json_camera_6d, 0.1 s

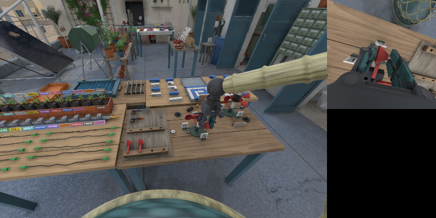R 240 86 675, 0 79 61, -99 7 -10, 41. Base. Camera 677, 0 -75 -66
{"arm": {"position": [0.240, 0.086, 0.675], "rotation": [0.121, 0.603, -0.788, -0.993, 0.073, -0.097], "gripper": 0.041}, "base": [0.000, 0.000, 0.000]}

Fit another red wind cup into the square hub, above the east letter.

{"arm": {"position": [0.240, 0.084, 0.672], "rotation": [0.123, 0.602, -0.789, -0.992, 0.073, -0.098], "gripper": 0.042}, "base": [0.000, 0.000, 0.000]}
